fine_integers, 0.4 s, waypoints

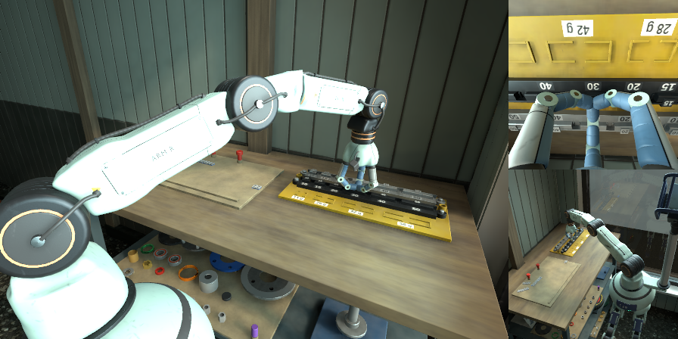R -390 -616 33, -3 -5 -100, 86 -51 0, 0, tips 0 -7 130, 6 4 130, -6 3 131. Base. Camera -477 170 414, 43 -81 -40, -88 -47 0
-39008,-61563,3253,27065,15341,-844,0,0,-704,13002,643,357,12968,-593,308,13052,0,0,0

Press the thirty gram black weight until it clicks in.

-36766,-60901,5250,27354,14781,-302,0,0,-164,12819,-197,-61,12589,405,-235,12562,-4,4,-1
